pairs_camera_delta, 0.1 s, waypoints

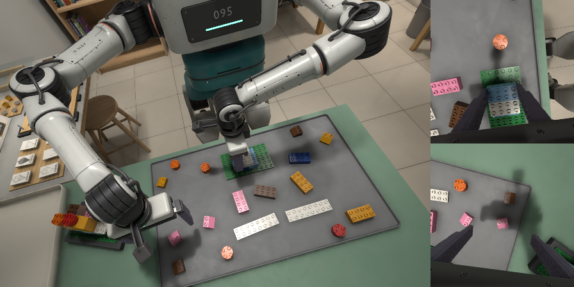R -131 224 584, 14 52 84, -93 35 -6, 128. L 67 47 723, 15 52 84, -22 -81 54, 62. Base. Camera 1470, -15 -52 -84

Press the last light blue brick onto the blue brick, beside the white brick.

R: position x=+0 y=+1 z=+0 rotation rx=+0.1 ry=-0.1 rz=-0.2 grip=+1 | L: position x=+0 y=+1 z=+1 rotation rx=+0.0 ry=-0.2 rz=+0.1 grip=+14 | base forward=+0 left=+0 turn_left=+0.0
